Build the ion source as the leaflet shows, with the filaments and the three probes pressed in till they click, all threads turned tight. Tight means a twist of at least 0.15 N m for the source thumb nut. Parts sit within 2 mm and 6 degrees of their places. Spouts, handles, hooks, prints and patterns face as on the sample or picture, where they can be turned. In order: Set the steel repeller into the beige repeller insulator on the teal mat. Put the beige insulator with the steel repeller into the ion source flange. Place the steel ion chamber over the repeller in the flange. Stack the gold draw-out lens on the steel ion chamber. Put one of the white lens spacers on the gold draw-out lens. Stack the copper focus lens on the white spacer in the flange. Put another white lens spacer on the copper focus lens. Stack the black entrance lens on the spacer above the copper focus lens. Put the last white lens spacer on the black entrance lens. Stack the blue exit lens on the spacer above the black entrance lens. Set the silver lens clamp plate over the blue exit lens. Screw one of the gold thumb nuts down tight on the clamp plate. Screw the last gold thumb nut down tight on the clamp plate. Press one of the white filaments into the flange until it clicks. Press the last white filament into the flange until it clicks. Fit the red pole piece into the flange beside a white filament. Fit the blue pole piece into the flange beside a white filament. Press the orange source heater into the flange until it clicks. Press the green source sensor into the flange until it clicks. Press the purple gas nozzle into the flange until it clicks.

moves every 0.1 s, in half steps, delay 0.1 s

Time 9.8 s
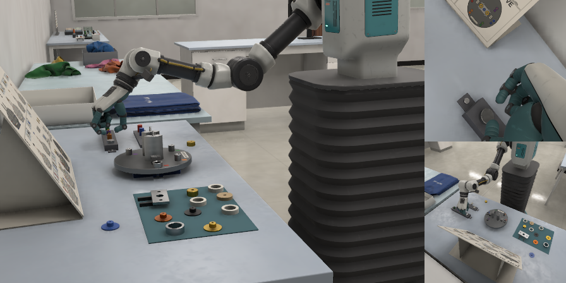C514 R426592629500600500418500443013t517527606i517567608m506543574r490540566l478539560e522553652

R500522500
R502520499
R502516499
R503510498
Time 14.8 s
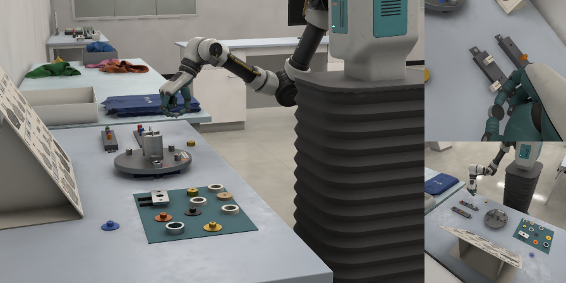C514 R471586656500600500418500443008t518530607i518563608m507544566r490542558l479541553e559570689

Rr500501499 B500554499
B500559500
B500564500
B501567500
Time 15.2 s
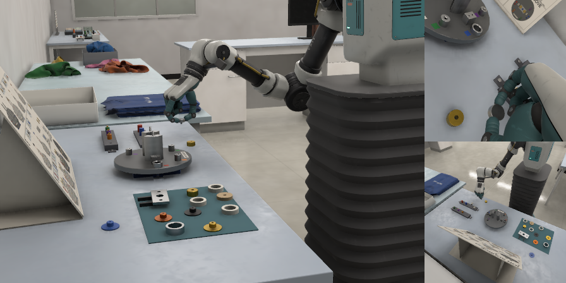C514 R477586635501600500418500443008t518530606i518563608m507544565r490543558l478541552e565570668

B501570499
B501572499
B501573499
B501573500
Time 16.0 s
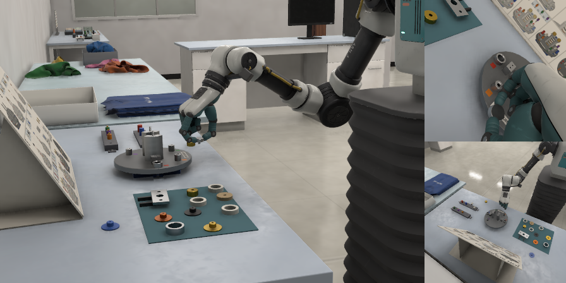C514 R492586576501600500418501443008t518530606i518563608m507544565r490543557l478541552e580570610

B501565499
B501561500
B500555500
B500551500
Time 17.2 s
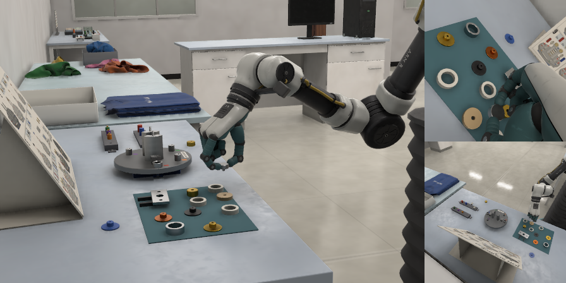C514 R506586523500600500418501443008t518530606i518563608m507544565r490543557l478541552e594570557

hold
hold
hold
R502516487
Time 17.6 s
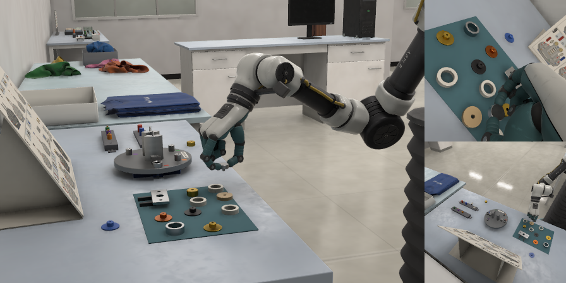C514 R506586524501600500418500443008t518530606i518563608m507544565r490543557l478541552e594570557

R499538479
R499554479
R501552486
R501534495
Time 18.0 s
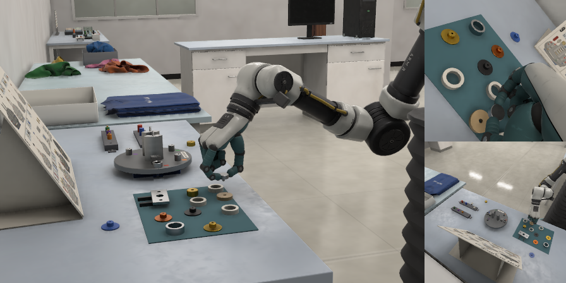C514 R505593521501600500418500443008t518530606i518563608m507544565r490543557l478541552e596573551

hold
R502498499
hold
hold
R503496505
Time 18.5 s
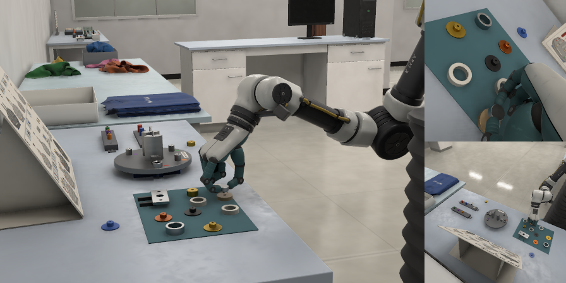C514 R505597520500600500418500443008t518530606i518563608m507544565r490543557l478541552e598574549

R504496511
hold
hold
hold
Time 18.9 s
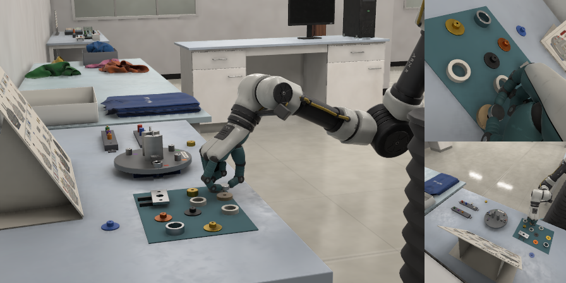C514 R506597522500600500418500443008t518530606i518563608m507544565r490543557l478541552e598573551

R503500498
R503502498
R504504500
R502504499500498500500
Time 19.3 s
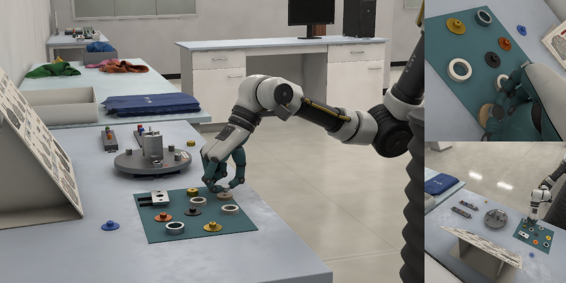C514 R506598522500600500418500443008t518530606i518563608m507544565r490543557l478541552e599574551

R502504499
R502504499
R502502499
hold
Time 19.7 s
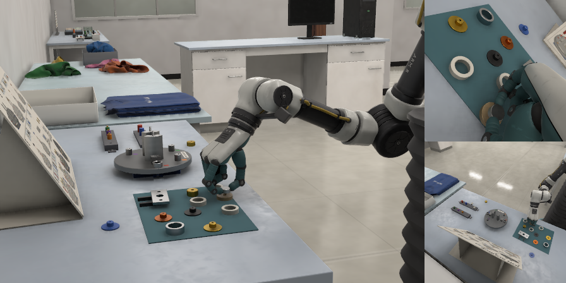C514 R506599522501600500418500442008t518530606i518563608m507544565r490543557l478541552e599574552

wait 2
R501500497
R501502497
hold
R502498499
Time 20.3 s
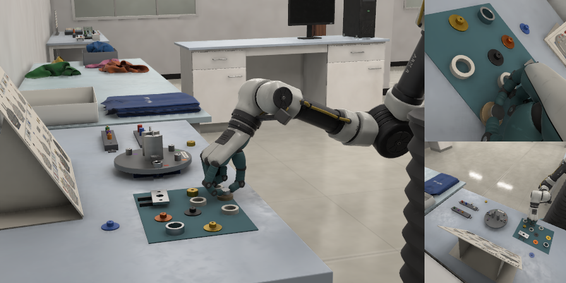C514 R506600522501600500418500442008t518530606i518563608m507544565r490543557l478541552e599574551

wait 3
Rt500501500i501497499
Rt500499500i500499500
Rt500498500i500502500
Rt499496500i499505500
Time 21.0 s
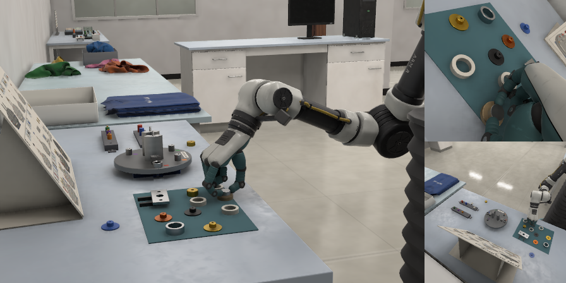C514 R506600522501600500418500442009t518530607i518563608m507544565r490543557l478541552e599574551

Rt499490499i499511499m500500502r500500502l500500502
Rt498489500i499512499m500499506r500498504
Rt499492500i499508500m500499507r500500504l501497503
Rt500497500m500500506r500498505l501498503
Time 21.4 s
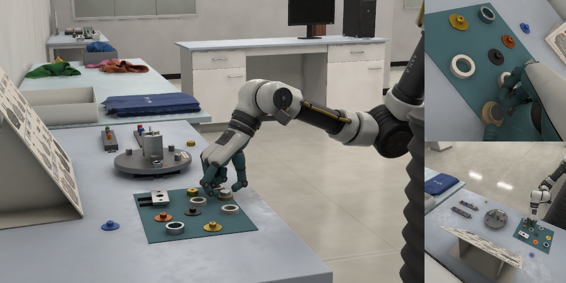C514 R506600522501600500418500442023t516520606i517573607m507544567r490542560l478541554e599574551

Rl501499503
Rm500500502r500499503l500500502
R502488499r500500502l500500502
R502474499
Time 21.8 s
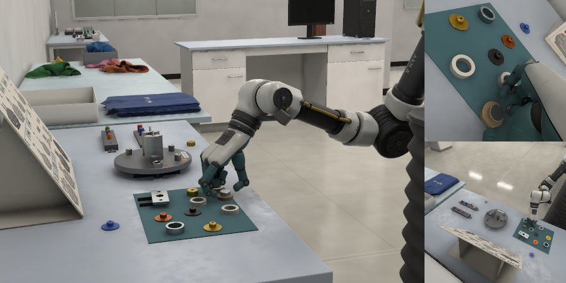C514 R506600522501600500418500442027t516517606i516576608m507543573r490540565l479539557e599574551

R502458499l500500501
R502448499l500500501
R501454497
R501472497
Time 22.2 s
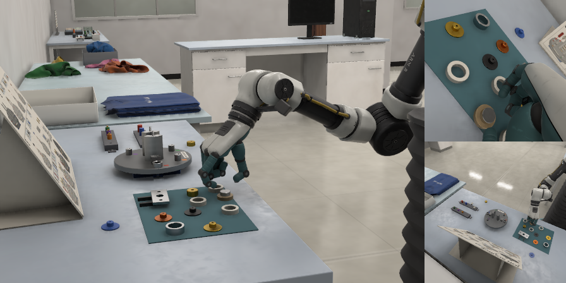C514 R506595522500600500418500442027t516517606i516576608m507543574r490540566l479539559e597573553

hold
R502496499
hold
Ri504494503m499495502r500496502l502498503
Ri505493504m499499506r499500508l501501507
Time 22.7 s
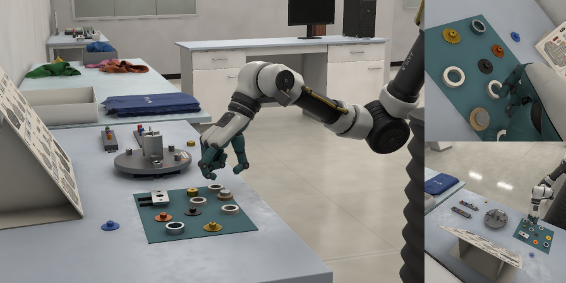C514 R506591522501600500418500442027t516517606i516576608m507543574r490540566l479539559e596572554

Ri504493503m499504510r499502510l500501508
Ri502493503m500504510r498503510l498502509
Ri501492502m500505510r499504510l498503508
Ri500492502m500506510r499505510l498504508
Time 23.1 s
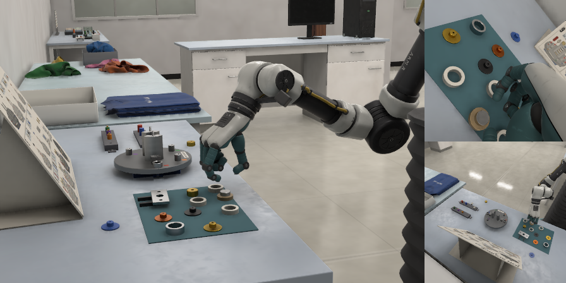C514 R506591522501600500418500442024t516517606i521568613m505544584r489541577l479539569e596572554

Ri499492501m499507510r500506510l499505508
Ri499492501m499508510r500507509l500506508
Ri500495501m499509509r500508509l500507508
Ri500498502m500510509r500509509l500507507
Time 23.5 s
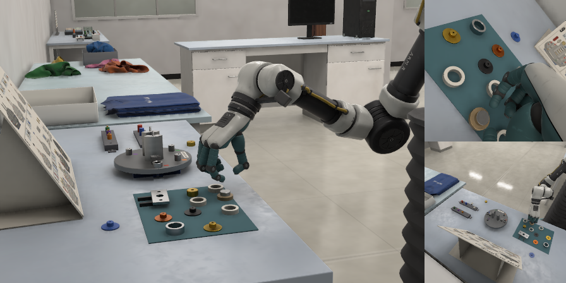C514 R506591522501600500418500442022t516517606i521558615m505552597r489547590l476545580e596572554

Ri500501503m500511508r500510508l499508507
Ri500502503m500512507r499511507l499509506
Ri500503503m500513506r499512507l499510506
Ri500504503m500514505r499512506l499510505
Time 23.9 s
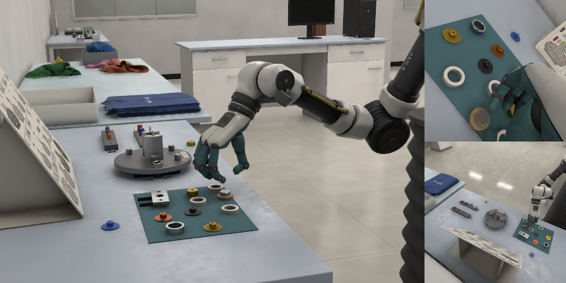C514 R506591522501600500418500442029t516517606i521557618m505566609r488560601l476555589e596572554

R502498499499506503500i500504503m500514504r499513505l499511504
R502498499495514508500i500504503m500515503r499514504l498511503
R502500499492522514500i500504503m500515502r499514503l498512502
R501502502492526518500i500504502m500516501r499515502l498512502
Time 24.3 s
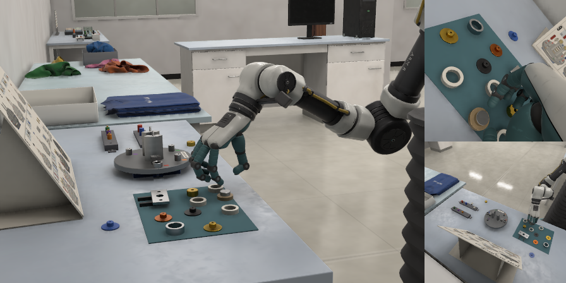C514 R506591522499600499416498446041t516517606i521562622m504585615r487577608l474569595e598572554

R501502502491530520500i500504502m500516500r499515501l498512501
R501502502491530520500m500516499r499515499l497513499
R502502499489530521500m500515498r499515498l497513498
R502504499491530520500m500512499r500512499l497512498
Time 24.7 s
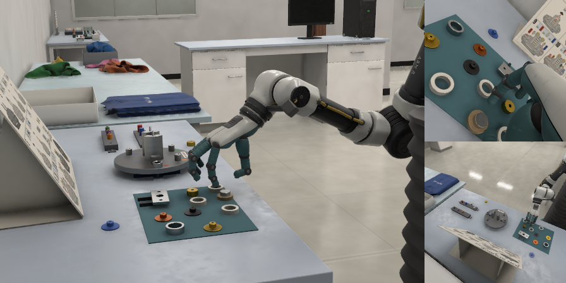C514 R505591522486599494408485463054t516517606i521567625m504606616r486597610l471585597e606575552

R502504499491530520500m500509499r500509500l498508499
R500502500492526518500m500507500r500506500l499506499
R500502500494520513500m500506500r499506500l499505500
Rm500506500r499506500l499505500
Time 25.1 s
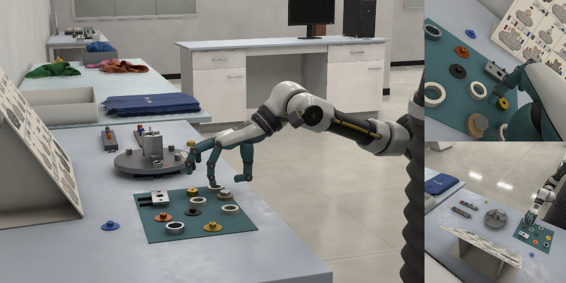C514 R505592522472596492406471482061t516517606i521568625m504620614r485610609l468598595e615578546

R501500497499504503500m500506500r500505500l499504500
Rm500506500r500505500l499505499
Rm500506499r500505500l499505499
Rm500506499r500505500l499504499
